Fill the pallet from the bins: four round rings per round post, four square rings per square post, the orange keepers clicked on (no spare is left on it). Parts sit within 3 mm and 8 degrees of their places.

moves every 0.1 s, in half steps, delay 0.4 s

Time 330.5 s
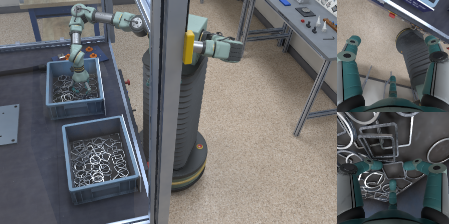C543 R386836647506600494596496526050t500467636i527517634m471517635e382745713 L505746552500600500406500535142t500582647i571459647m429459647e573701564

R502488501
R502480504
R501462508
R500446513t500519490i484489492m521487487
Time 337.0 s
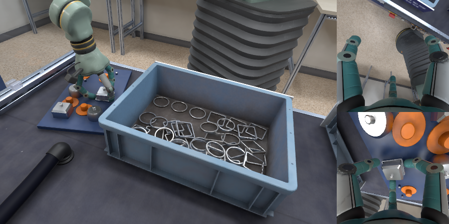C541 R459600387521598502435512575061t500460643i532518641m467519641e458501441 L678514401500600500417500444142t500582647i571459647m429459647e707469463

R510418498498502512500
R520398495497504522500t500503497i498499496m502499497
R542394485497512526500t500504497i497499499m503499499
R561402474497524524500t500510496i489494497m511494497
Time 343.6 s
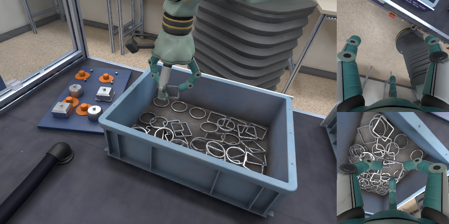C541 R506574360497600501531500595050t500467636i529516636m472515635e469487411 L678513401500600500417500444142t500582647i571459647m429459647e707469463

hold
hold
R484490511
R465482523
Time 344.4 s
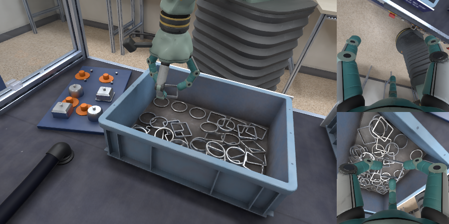C541 R504574360498600501531500595050t500467636i530516636m472515635e468484414 L678514400500600500417500444142t500582647i571459647m429459647e707469463

R400500559500502500500t500517492i478485486m521490488
R400514559
R404530557500502498500
R408544555e487520544
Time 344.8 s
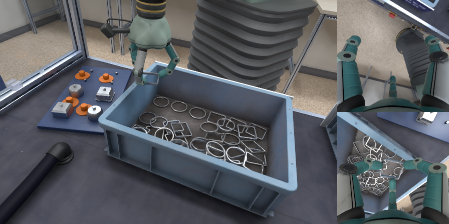C541 R489570370498600501532500595050t500467636i530516636m472515635e466477429 L677513401500600500417500444142t500582647i571459647m429459647e707468463

R418560549500502500500e483534529
R431570544
R453568531
R475556517
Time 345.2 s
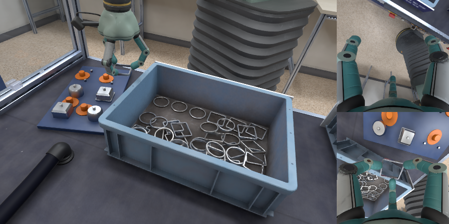C541 R471574380499600501533499594050t500467636i530516636m472515635e464477440 L678514401500600500417500444142t500582647i571459647m429459647e707469463

R494534506
hold
hold
hold
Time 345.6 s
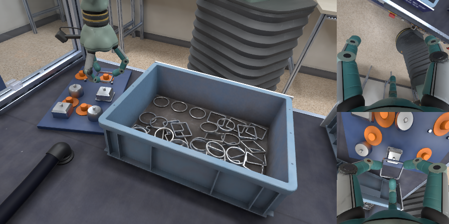C541 R459587387499600501533499594050t500467636i530516636m472515635e462484441 L677513401500600500417500444142t500582647i571459647m429459647e707469463

hold
hold
hold
R502510504500502500500
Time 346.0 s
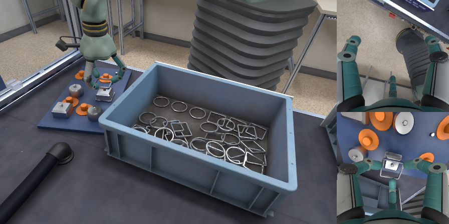C541 R458590387499600501533499594050t500467636i530516636m472515635e461485440 L678514401500600500417500444142t500582647i571459647m429459647e707469463

R502522504
R502528504
R500524504
R500520504
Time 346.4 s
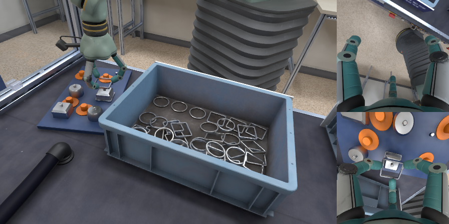C541 R459591388499600501534499594050t500467636i530516636m472515635e461485440 L678514401500600500417500444142t500582647i571459647m429459647e707468463

R502516504
R502514502
R500514502
R502514502
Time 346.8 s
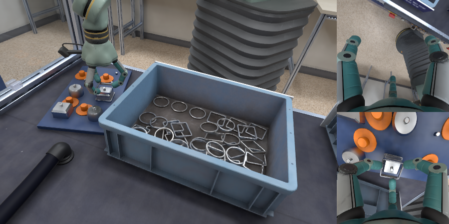C541 R459596388499600501534499594050t500467636i530516636m472515635e461488438 L677514401500600500417500444142t500582647i571459647m429459647e707469463

R502514502t500513494i483488490m515492492
Rt500505498i494496497m505497498
R502504502t500499501i501500501m499500501
Rt500498503i502501503m498501503
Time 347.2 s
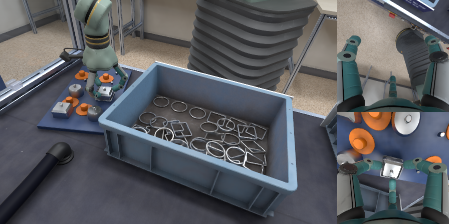C541 R459599388499600501534499594050t500467636i530516636m472515635e460489437 L678514401500600500417500444142t500582647i571459647m429459647e707469463

Rt500497504i503502505m497502505
Rt500496505i503502505m497502505
Rt500497503i502502503m497503503
Rt500498501i501502501m497503501
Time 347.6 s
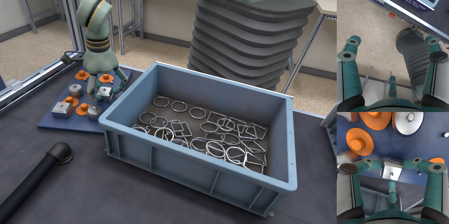C541 R459600388499600501534499594053t500465638i532516638m471515637e460490436 L678514401500600500417500444142t500582647i571459647m429459647e707469463

hold
hold
R500496504
hold
hold
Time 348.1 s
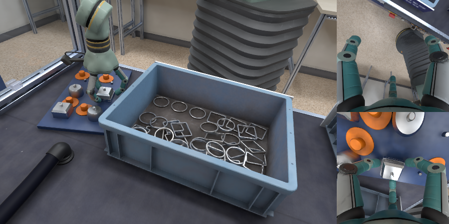C541 R459600388499600501534499594061t500462642i534519642m467519641e460490436 L678514401500600500417500444142t500582647i571459647m429459647e707469463

Rt500499500
R500484502
R500460502e504482514
R506428500e507464526
R514398496498498500500e511452534
R532386485500494502500t500503497i498499498m501500499
R555392472500488504500t500506498i493496498m507497498
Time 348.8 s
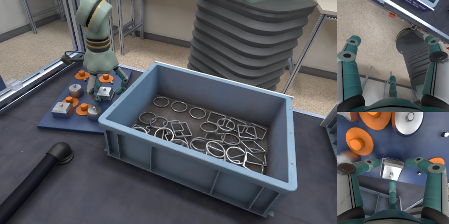C541 R459599388499600501534499594063t500461642i534519642m466519641e461489437 L677514401500600500417500444142t500582647i571459647m429459647e707469463

R579410456502484506500t500501499i498499497m502499497
R594428447504482506500t500503500i496498499m504498499
R604452443504482506500t500508497i489494496m510494496
R610472441502482506500t500500499i500501500m499500500e515504418
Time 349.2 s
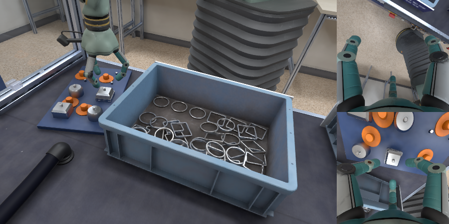C541 R462581386498600501532500595060t500462640i533519641m467519641e463478442 L677513401500600500417500444142t500582647i571459647m429459647e707469463

R612492439502482506500t500503499i495498497m505497497e513524404
R614508440502482508500t500495500i507504500m493504500e513542392
R610526441502482508500m495503500
R608542443502482508500t500496500i506503501
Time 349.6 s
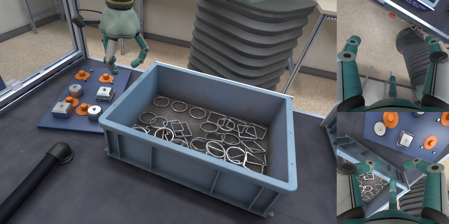C541 R480569376493600502521499598044t500469638i525514638m475515638e467473430 L678514400500600500417500444142t500582647i571459647m429459647e707469463

R602558445502482506500t500499499
R596570449502482506500
R575572460500484506500
R549568474500490504500
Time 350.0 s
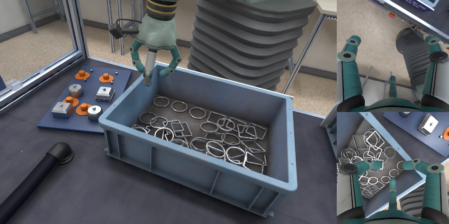C541 R503573362487599503508498600055t500464638i530518637m470518637e470483410 L678514401500600500417500444142t500582647i571459647m429459647e707468463

R524550489
R508526498
hold
hold
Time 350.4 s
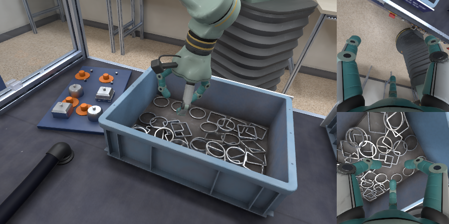C541 R517585354483598503499497600056t500464637i531518638m469518637e475505394 L678514400500600500417500444142t500582647i571459647m429459647e707468463

hold
hold
hold
hold
